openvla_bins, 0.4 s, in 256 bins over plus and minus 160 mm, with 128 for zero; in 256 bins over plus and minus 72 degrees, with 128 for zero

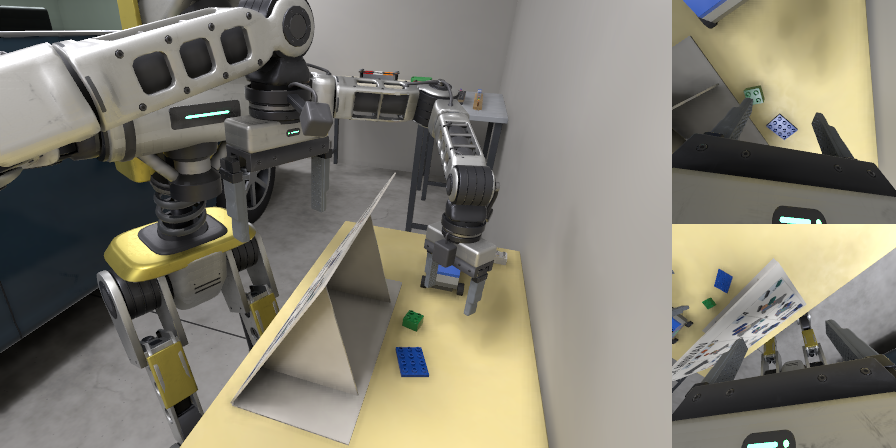R -66 -12 485, -3 89 45, -71 31 -64, 110. L 205 125 708, -2 89 46, 55 39 -74, 84. Base. Camera 532, 3 -89 -45

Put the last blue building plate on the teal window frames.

128 128 128 128 128 128 255 101 159 115 127 154 141 194 128 128 128
